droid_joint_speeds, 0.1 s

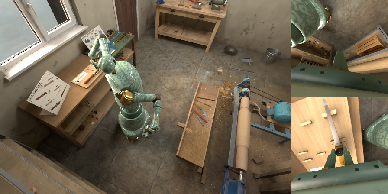R joints 34 126 -79 109 132 -42 129, 190 -617 834, 0 1 -100, -55 83 1, 24. L joints -52 0 66 120 117 -98 -57, 67 456 747, 45 -25 -86, 51 86 1, 0. Torso joints 238. Base. Camera 294 927 2059, -29 -53 -80, -88 48 0

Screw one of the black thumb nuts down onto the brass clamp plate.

[-0.57, 0.06, 0.20, -0.04, 0.54, 0.26, 1.36, 1.00, 0.00, -0.01, 0.00, 0.00, 0.01, 0.00, -0.01, 1.00, 0.000, 0.000, 0.000, 0.00]
